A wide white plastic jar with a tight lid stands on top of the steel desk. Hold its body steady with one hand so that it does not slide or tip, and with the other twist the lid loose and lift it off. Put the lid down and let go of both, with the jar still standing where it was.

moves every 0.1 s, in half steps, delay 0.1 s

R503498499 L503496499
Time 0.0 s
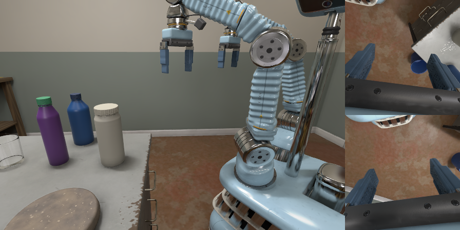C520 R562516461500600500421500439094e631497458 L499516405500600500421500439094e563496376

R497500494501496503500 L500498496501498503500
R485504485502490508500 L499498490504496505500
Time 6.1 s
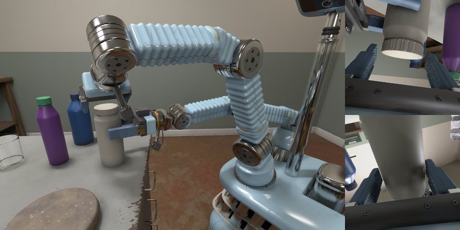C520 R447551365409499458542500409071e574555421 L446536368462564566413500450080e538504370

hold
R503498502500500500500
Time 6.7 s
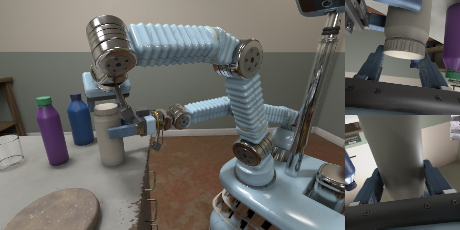C520 R447551364410500457543500410070e574556421 L446536369462564567413500451062e538504370

L502500497500484500500e566504415
L500500496499470502500
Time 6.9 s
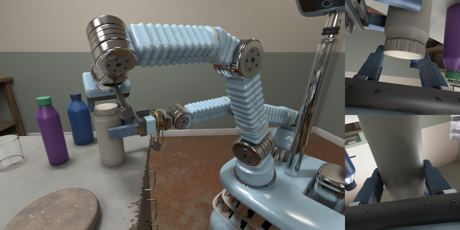C520 R447551364410500457543500410070e574556421 L446536369461564566414501448062e544504362

L498498495500460500500
R503498502 L498498495500454500500
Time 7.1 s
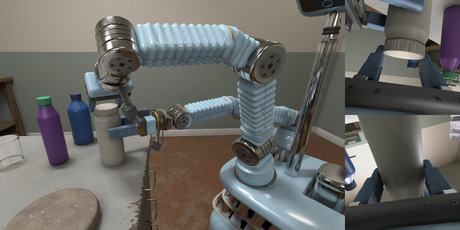C520 R448551364410500457543500410070e574556421 L446536368456564563418500443062e547504358

L498498495500456500500
L498498495499454502500
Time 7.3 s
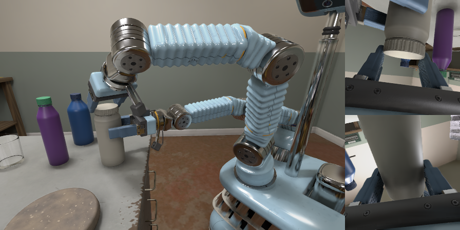C520 R448551364410499457543500410070e574555421 L446536368445564554430500429062e557503355

L498496495500454500500
L499496493500454500500
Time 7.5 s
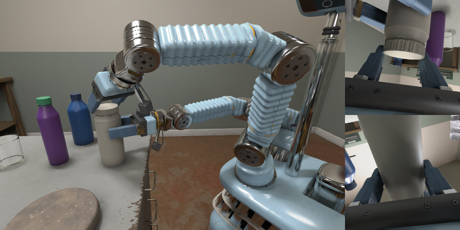C520 R448551364410499457543500410070e574555421 L446536368440564548438500422062e560503355

L499496493500456500500
L501496494500456500500
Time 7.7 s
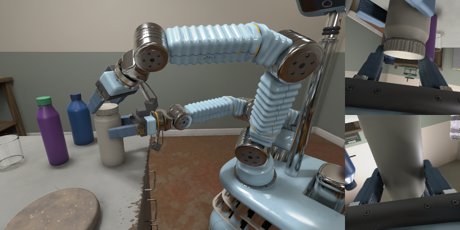C520 R448551364410499457543500410070e574555421 L445536367432564535454500411062e565501358

L501496494500456500500
L501496494500454500500
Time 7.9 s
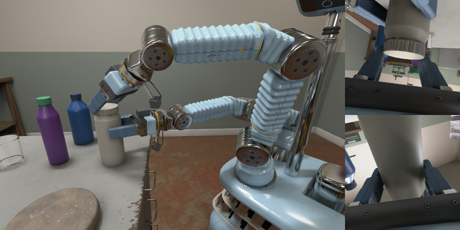C520 R448551364410499457543500410070e574555421 L445536366429564528463500407062e567500359

L501496494500454500500
L503496495500454500500
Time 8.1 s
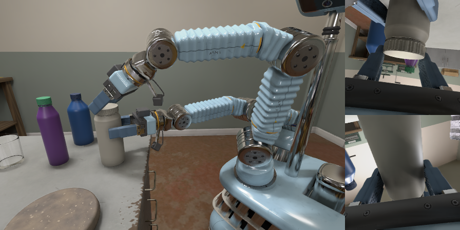C520 R448551364410499457543500409070e574555421 L445536366425564517477500403062e569499363

L503496495500456500500
L503496495500456500500
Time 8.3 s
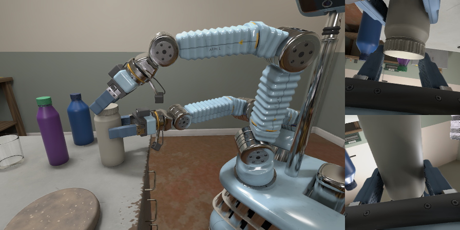C520 R448551364409499458542500409070e574555421 L444536365423564502496499400062e570497371

L505496496500456500500
L506496494502456501500
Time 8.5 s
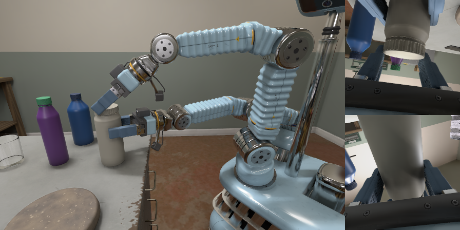C520 R447551364409499458542500409070e574555421 L444536365424564494507499400062e570496374

L506496494502456501500
L506496494502456501500
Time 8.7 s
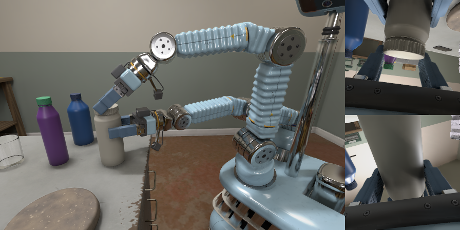C520 R447551365409499458542500409070e574555421 L445536364425564483521499402062e569495380

L506496497500456500500
L506496497500456500500
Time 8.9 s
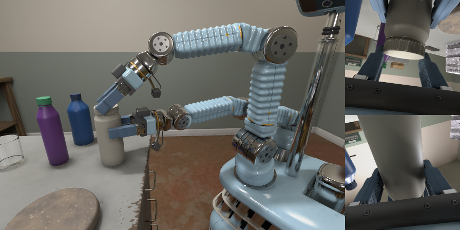C520 R447551365409499458542500409070e574555421 L445536364428564472535499406062e567495385

L506496497502454501500
L507496495502454501500
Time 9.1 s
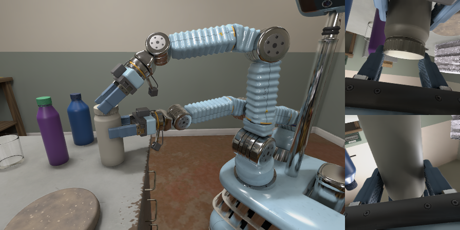C520 R447551365409499458542500409070e574555421 L445536363435564460552499414062e563495392

L509496496502454501500
L508496498502456501500e458508522
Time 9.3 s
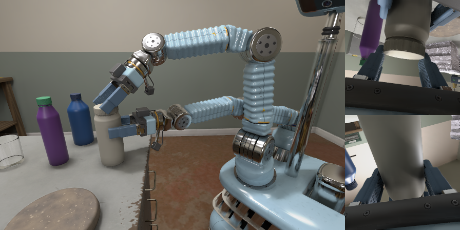C520 R447551365409499458542500409070e574555421 L445536363440564453561499421062e561495393

L508496498502456501500
L508498498500456500500e447510489
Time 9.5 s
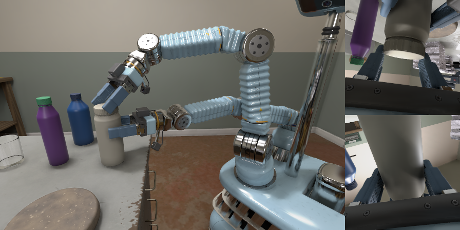C520 R447551365409499458542500409070e574555421 L446536362449564442575499433062e555496396

L507498499500456500500e439512457
L507500499502458501500e433516440
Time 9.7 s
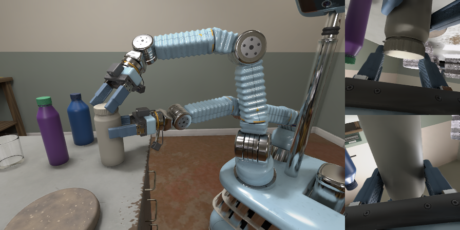C520 R447551365409499458542500409070e574555421 L446536362458564435583499445062e550497393

L508496498501460503500
L507496499503474504500e461514471
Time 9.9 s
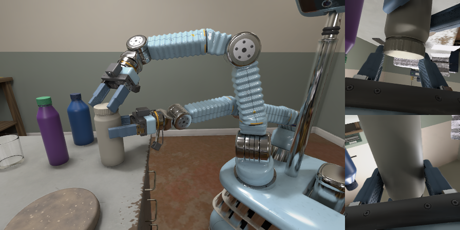C520 R447551365409499458542499409070e574555421 L447536362466564431589498454062e546498390

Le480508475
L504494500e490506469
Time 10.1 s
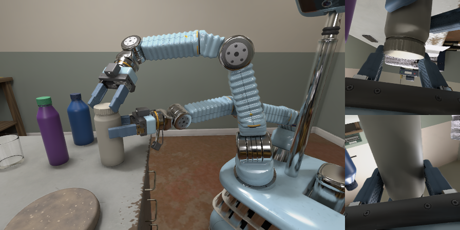C520 R447551365409499458542500409070e574555421 L447536361473564428594499465062e541500386

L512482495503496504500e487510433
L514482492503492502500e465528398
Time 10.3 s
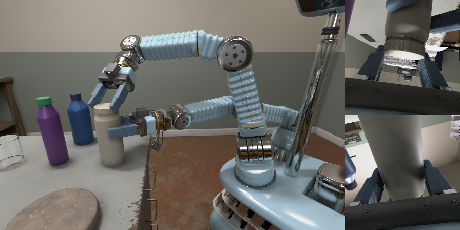C520 R447551365409499458542500409070e574555421 L447535361473564428594500465062e541501382

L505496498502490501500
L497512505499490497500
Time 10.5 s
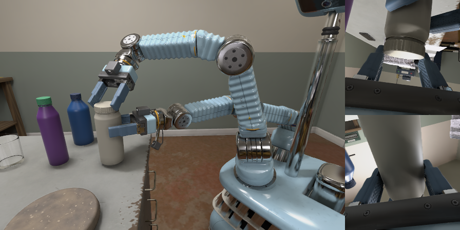C520 R448551364409500457543500409072e574555421 L448533360474565428595502468063e536504372

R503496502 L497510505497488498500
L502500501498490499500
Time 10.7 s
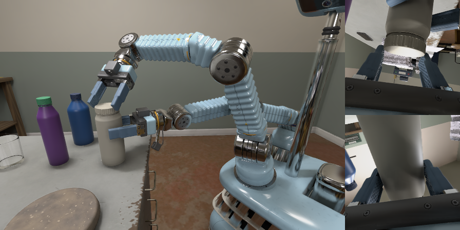C520 R447552365409500458542500409072e574555421 L447535361477564427596501471063e531508368

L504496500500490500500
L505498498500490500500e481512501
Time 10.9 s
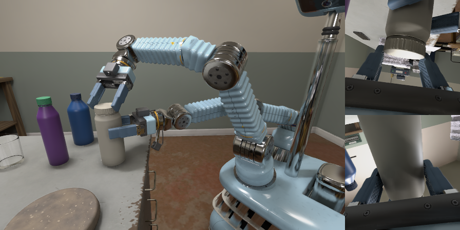C520 R447551365409500458542500409072e574555421 L447535361480564426596500474064e530508367

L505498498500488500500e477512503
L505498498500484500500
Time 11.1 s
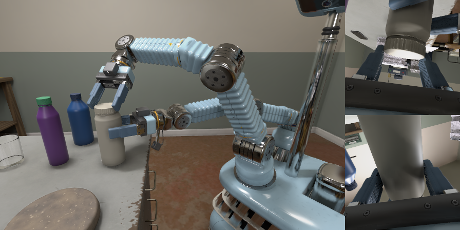C520 R447551365409500458542500409072e574555421 L448535361483564425597500478064e527510368

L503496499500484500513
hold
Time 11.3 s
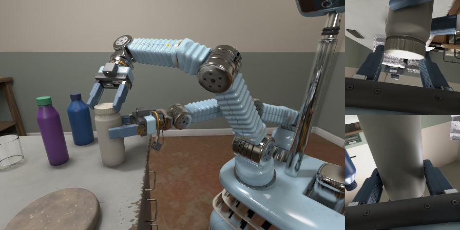C520 R447551365409500458542500409070e574555421 L448535361486564424598500481064e526511368

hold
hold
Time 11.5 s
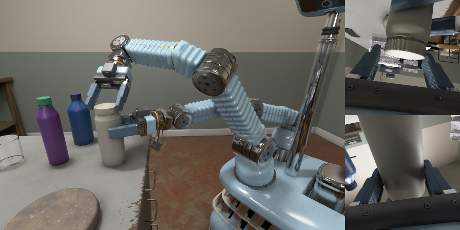C520 R447551365409500458542500409069e574555421 L448535361489564424599500486077e523512368

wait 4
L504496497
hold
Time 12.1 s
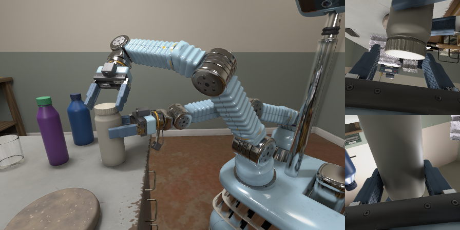C520 R448551364409500458542500409069e574555421 L448535361489564424599500486077e523512368

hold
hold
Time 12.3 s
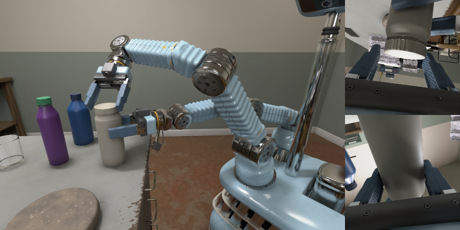C520 R448551365409500458542500409069e574555421 L448535361489564424599500486077e524512368

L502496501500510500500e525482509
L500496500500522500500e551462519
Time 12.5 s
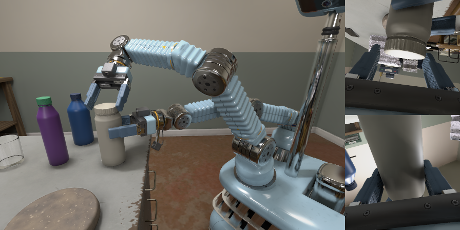C520 R447551364409500458542500409069e574555421 L448536361488564424599500484077e525511368

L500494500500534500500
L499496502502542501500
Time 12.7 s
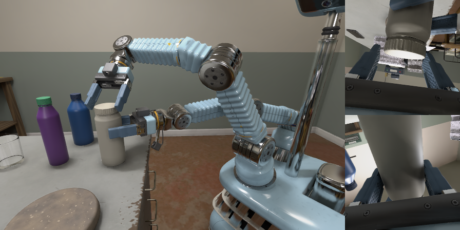C520 R447551365409500457543500409069e574555421 L448535361482564425597500477077e528509369

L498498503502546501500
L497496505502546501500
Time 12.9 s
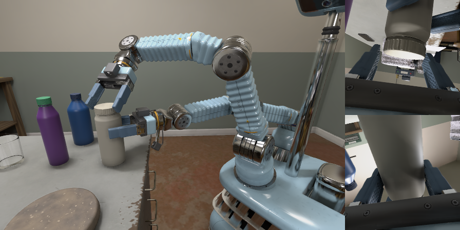C520 R447551364409500458542500409069e574555421 L447536361472564428593500464077e537503374

L495494504502546501500
L498494503502546501500
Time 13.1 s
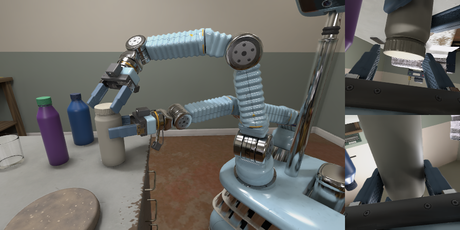C520 R448551365409500458542500409069e574555421 L447536361462564433587500450077e546498383

L498494503500546500500
L498494503500546500500
